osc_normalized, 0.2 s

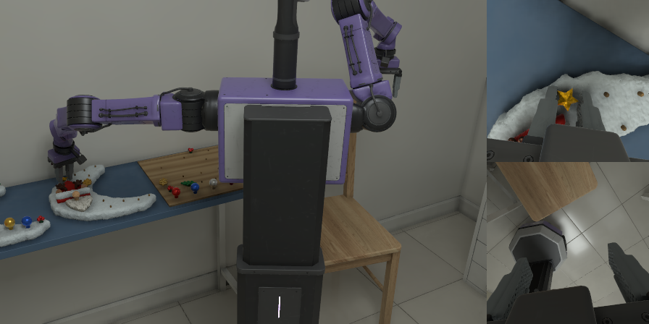R 450 -349 344, 0 0 -100, 0 -100 0, 94. L 362 740 48, 19 19 -96, 72 -69 0, 27. Base. Camera -1256 80 927, 89 2 -45, 2 -100 1

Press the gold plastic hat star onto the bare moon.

[0.000, 0.000, 0.000, 0.000, 0.000, 0.000, -1.00, -0.004, 0.000, 0.000, 0.000, 0.000, 0.000, 1.00, 0.000, 0.000, 0.000]
